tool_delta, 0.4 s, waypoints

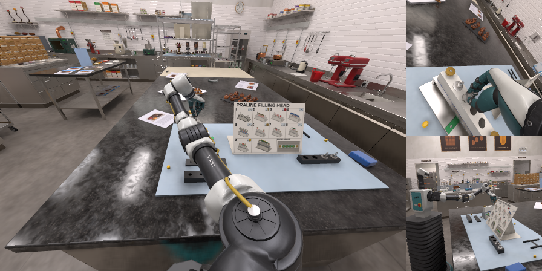R -36 369 743, 0 100 0, 66 0 75, 7, tips 15 33 124, 24 54 125, 7 56 125, -10 43 56, -22 42 51. Base. Head -58 34. Camera 563, 2 58 81, 100 -3 0

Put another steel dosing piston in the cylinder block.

R497500501500500500493t499513496i499495498m499490495r500500500l501500500 B500500500
